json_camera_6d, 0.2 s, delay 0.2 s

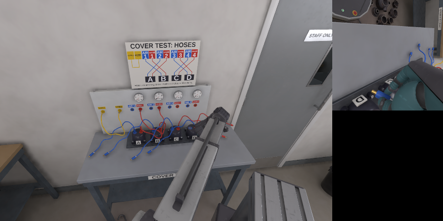R 227 142 988, 6 22 97, -83 55 -8, 0, tips 19 44 121, 15 66 122, 7 33 70, -7 28 64, -17 29 65. Base. Head -64 35. Camera 1696, 0 -82 -58
{"arm": {"position": [0.227, 0.142, 0.988], "rotation": [0.554, 0.803, -0.220, -0.830, 0.552, -0.076], "gripper": 0.000, "thumb": [0.019, 0.044, 0.121], "index": [0.015, 0.066, 0.122], "middle": [0.007, 0.033, 0.070], "ring": [-0.007, 0.028, 0.064], "little": [-0.017, 0.029, 0.065]}, "base": [0.000, 0.000, 0.000], "head": [-1.123, 0.615]}

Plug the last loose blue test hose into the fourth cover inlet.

{"arm": {"position": [0.200, 0.085, 1.052], "rotation": [0.297, 0.955, -0.019, -0.953, 0.295, -0.063], "gripper": 0.000, "thumb": [0.020, 0.058, 0.115], "index": [0.017, 0.052, 0.119], "middle": [0.007, 0.032, 0.071], "ring": [-0.008, 0.028, 0.063], "little": [-0.015, 0.029, 0.066]}, "base": [0.000, 0.000, 0.000], "head": [-1.123, 0.615]}
